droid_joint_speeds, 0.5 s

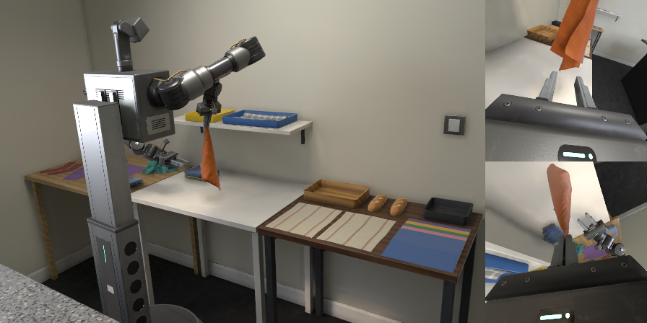R joints 114 23 -114 127 -44 -3 -60, 442 -52 1211, 13 40 -91, -95 31 0, 2. L joints 50 48 -112 101 19 18 47, 419 113 990, 26 -94 -24, -96 -26 0, 34. Torso joints 940. Base. Camera -1066 -1552 1645, 73 62 -29, 63 -77 -6

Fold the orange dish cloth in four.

[-0.02, 0.02, -0.05, -0.26, 0.10, 0.42, -0.78, 1.00, 0.29, -0.07, -0.10, 0.10, -0.26, -0.09, 0.07, 0.69, -0.002, 0.000, 0.000, 0.000]
